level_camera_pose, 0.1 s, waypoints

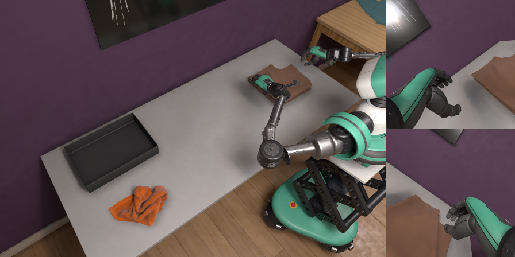R 628 1087 1283, -36 91 22, -62 -41 67, 13, tips 15 32 124, 21 60 125, 4 61 125, -13 61 122, -28 64 109. L 358 1093 1092, -9 91 40, 41 40 -82, 60, tips 15 -9 124, 21 -85 126, 4 -85 125, -13 -85 122, -28 -87 109. Base. Camera 1279, 0 80 60, 100 0 0
R657772571464591522438459567013t500500500i500500500m500500500r500500500l500500500 L589773523491591540541540418060t500500500i500500500m500500500r500500500l500500500 B500500500

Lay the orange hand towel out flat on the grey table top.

R657772570465591521437460567012 L589773523492591540542540418060t499500500 B494571499
